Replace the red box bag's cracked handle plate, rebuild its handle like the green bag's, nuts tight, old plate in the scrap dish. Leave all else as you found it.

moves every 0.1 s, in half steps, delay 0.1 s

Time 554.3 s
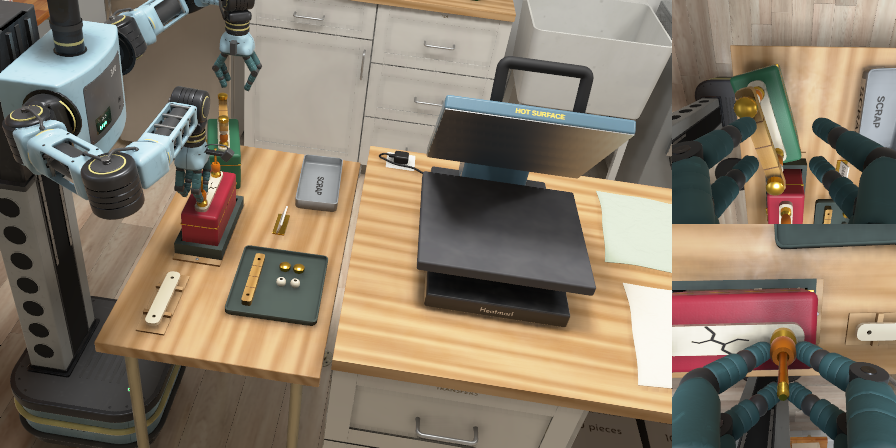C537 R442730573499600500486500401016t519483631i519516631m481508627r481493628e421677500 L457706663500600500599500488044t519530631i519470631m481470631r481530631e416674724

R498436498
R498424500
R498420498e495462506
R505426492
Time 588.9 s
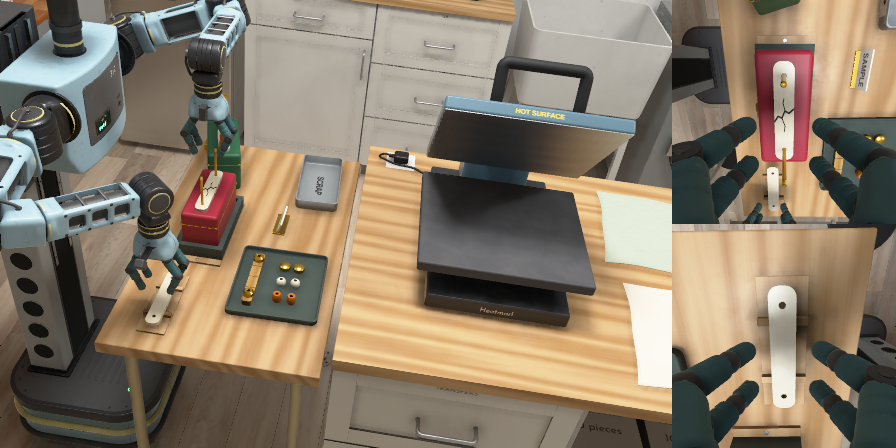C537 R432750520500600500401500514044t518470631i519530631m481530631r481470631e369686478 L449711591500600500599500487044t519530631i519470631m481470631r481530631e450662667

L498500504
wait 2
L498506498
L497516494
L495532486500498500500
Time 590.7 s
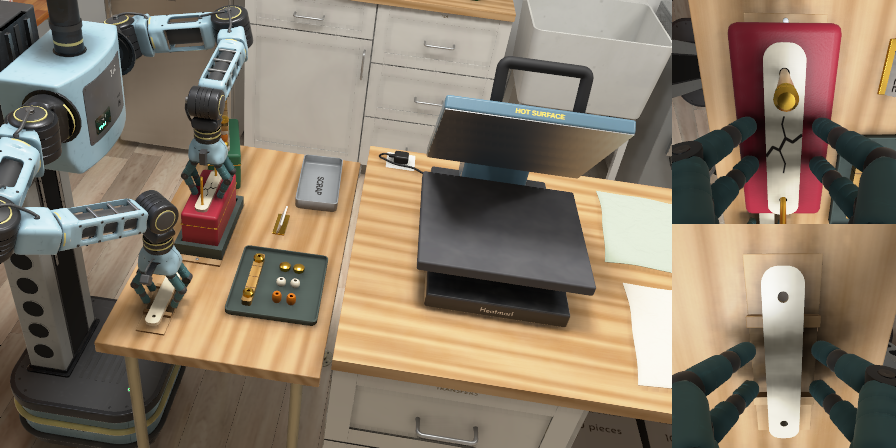C537 R433763523500600500401500513044t518470631i519530631m481530631r481470631e375687478 L449737588500600500599500488044t519530631i519470631m481470631r481530631e453672663

Rt500506500i500493500m500494500r500506500 Lt500494500i500506500m500506500r500493500
Rt500512500i500488500m500488500r500512500 Lt500488500i500512500m500512500r500487500
Rt500509500i500491500m500491500r500509500 Lt500491500i500509500m500509500r500491500
Rt500504499i500493498m500494499r500506499 Lt500496499i500507498m500507498r500493498
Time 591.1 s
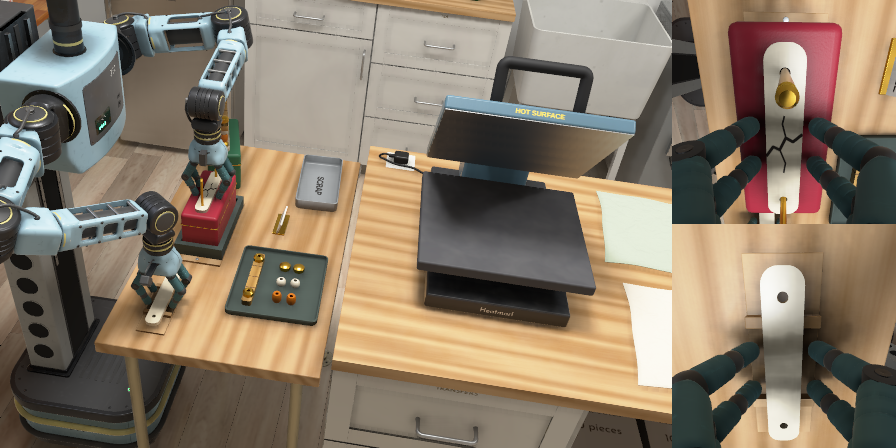C537 R433763523500600500401500513033t518475631i519525632m481525631r481475631e375687478 L449738588500600500599500488034t519525631i519475631m481475631r481525631e453672663

Rt500506498i500489496m500490497r500510497 Lt500494497i500512496m500511496r500489496
Rt500510496i500484494m500485495r500515495 Lt500490497i500516495m500516495r500485495
Ri500486495 L498498504m500514495
R500490502m500487496 L498490504m500514496
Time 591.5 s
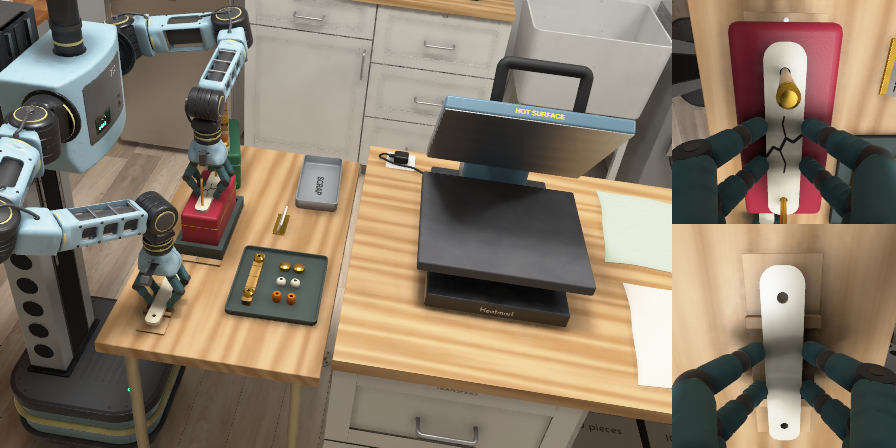C537 R433763523500600500401500513025t518479631i519520631m481520631r481479631e375687478 L449738588500600500599500488025t519521630i519480631m481480630r481521631e453672663

R500482502 L498478504
R498472502t500508498 L498458502i500514495
R498462504 L498442502t500492497
R500444504 L498434502
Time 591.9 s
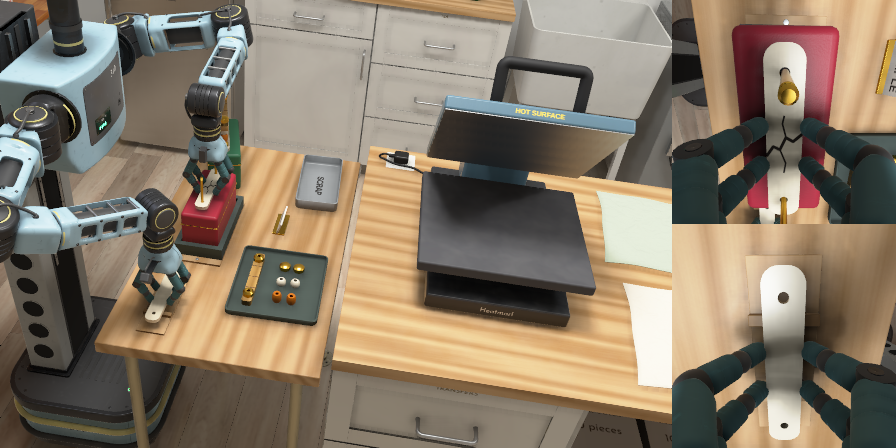C537 R433762523500600500401500513025t518480630i519520631m481520631r481479631e374687478 L449735588500600500599500488024t519520631i519480631m481480631r481520631e453670664

R501426510 L498430502
R508412521 L500430502
R513404533 L500430502
R520400546e552472505 L502432504t500493498i500513495m500513495r500487495e494482497
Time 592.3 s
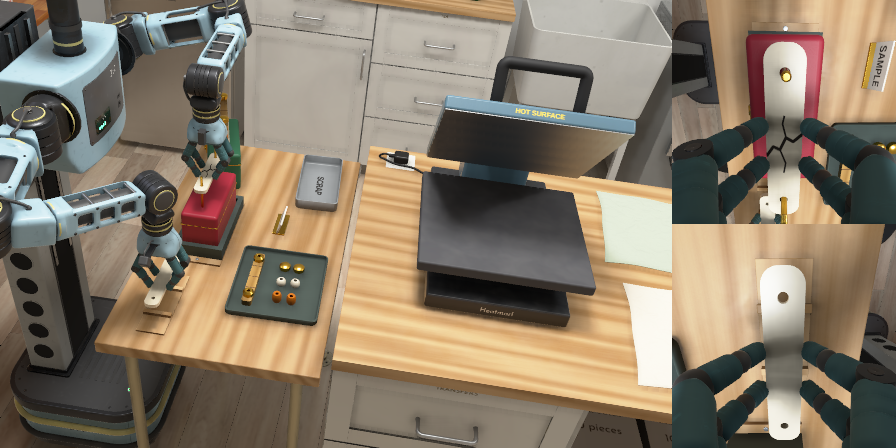C537 R433749524500600500401500513025t518479631i519520631m481520631r481479631e373685478 L449723588501600500599499488020t519518630i519482630m481482630r481518630e451665664

R523400552 L507440509t500495500i500507498m500507498r500493498e491476505
R525400555 L522456522t500505503i500490504m500490504r500509504e492480517
R518424544 L524476524i500488505
hold
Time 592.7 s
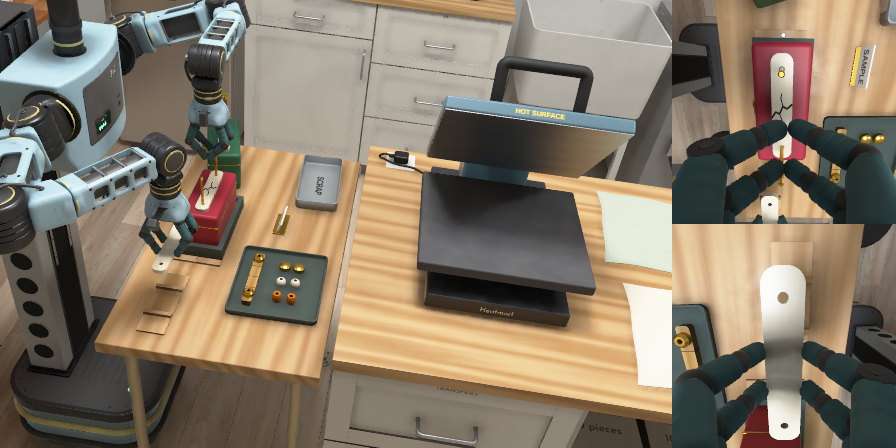C537 R437732532500600500401500513025t518479631i519520631m481520631r481479631e383680479 L450712589500600500599500488002t519511629i519493627m481492627r481508627e450661665

L505498509r500505502
R498496502
hold
hold
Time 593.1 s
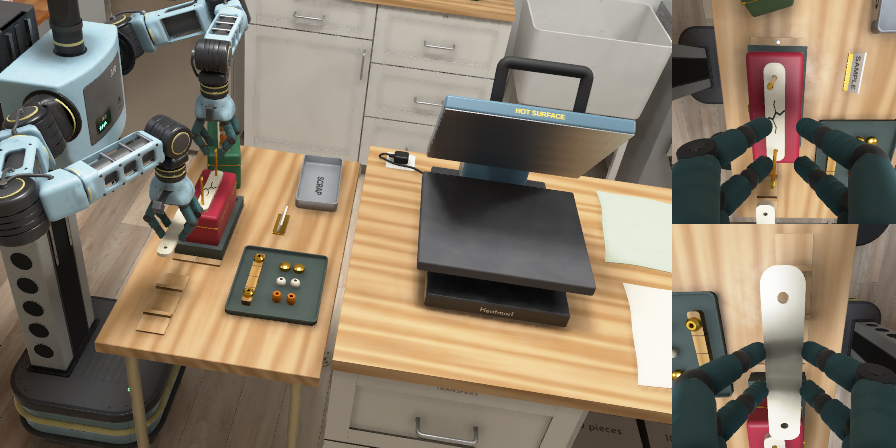C537 R439727535500600500401500513025t518479631i519520631m481520631r481479631e386678480 L453711591500600500599500488018t519517631i519483631m481483631r481517631e450661667

R500498504
hold
hold
hold
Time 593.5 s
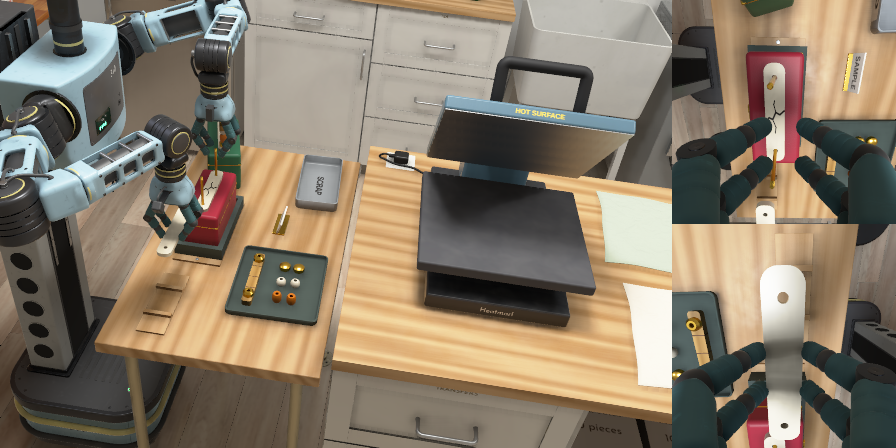C537 R439727535500600500401500513025t518479631i519520631m481520631r481479631e387678480 L453711591500600500599500488018t519517631i519483631m481483631r481517631e450661667

L494506497t500512500i500488500m500488500r500512500
L488514495
L481528488
L477538486
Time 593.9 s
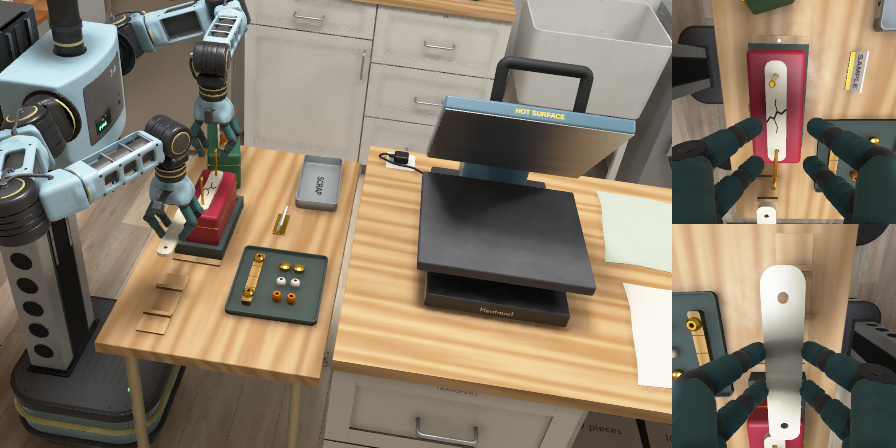C537 R439727535500600500401500513025t518479631i519520631m481520631r481479631e387678480 L452713590500600500599500488038t519527631i519474631m481473631r481526631e450661667

L481548486
L487556493
L494558499
L498560502
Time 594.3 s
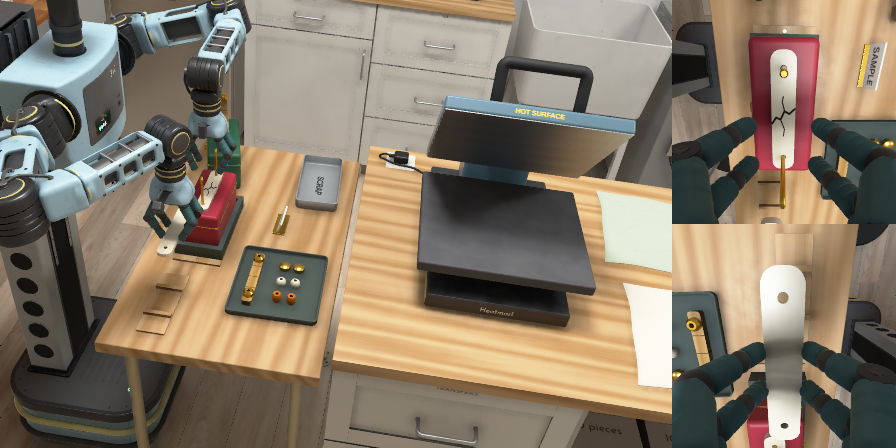C537 R439727535500600500401500513025t518479631i519520631m481520631r481479631e387678480 L449721587501600501599500488042t519529631i519471631m481471631r481529631e451664664

L498558502
L498558502
L498550502
L498540504
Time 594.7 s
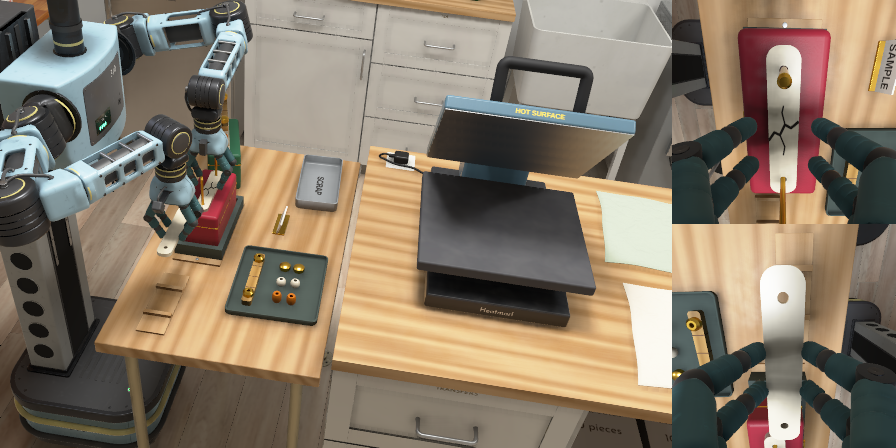C537 R439727535500600500401500513025t518479631i519520631m481520631r481479631e387678480 L449731587500600501599500488042t519529631i519471631m481471631r481529631e452669664

L498528504
L498522504
hold
hold
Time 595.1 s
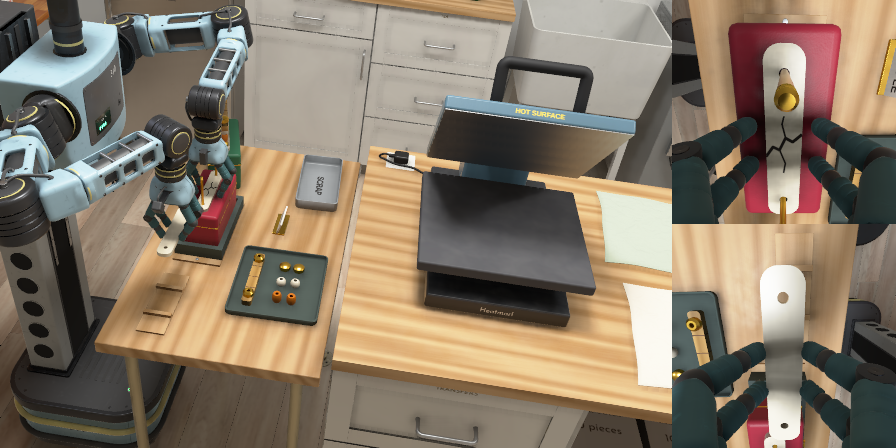C537 R439727535500600500401500513025t518479631i519520631m481520631r481479631e387678480 L449737588501600500599500488042t519529631i519471631m481471631r481529631e453671663

hold
hold
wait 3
L498500502
Lt500489500i500511500m500511500r500489500
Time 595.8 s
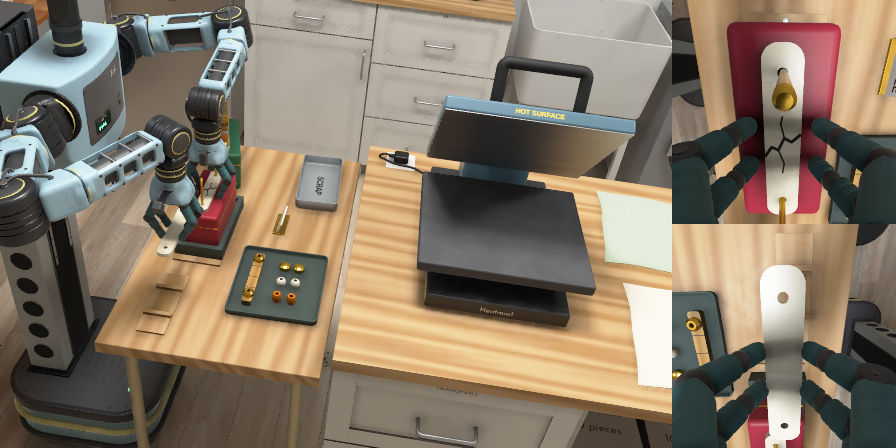C537 R439727535500600500401500513025t518479631i519520631m481520631r481479631e387678480 L449737588501600500599499488042t519529631i519471631m481471631r481529631e453672663

Li500512500
Lt500499500i500502500m500502500r500497499
Lt500497499i500507498m500507498r500492498
Lt500493497i500512496m500512496r500488496
Lt500490497i500515495m500515495r500485495
